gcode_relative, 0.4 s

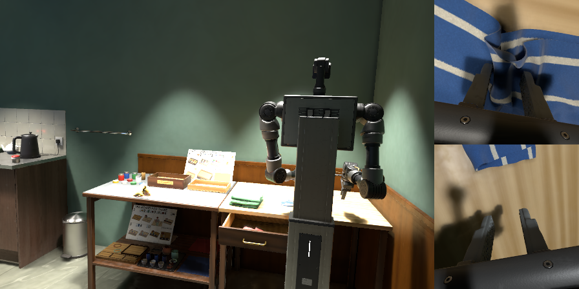R 355 -197 912, 37 9 -92, 93 3 38, 33. L 410 34 824, 16 0 -99, 0 -100 0, 37. Base. Camera -1644 58 1423, 95 28 -12, 28 -96 3

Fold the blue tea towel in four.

T1 G91 G1 X0.4 Y0.3 Z0.1 A0.0 B0.0 C0.0 S37.3
T2 G91 G1 X-2.3 Y1.6 Z36.7 A0.0 B-0.4 C-3.3 S46.4
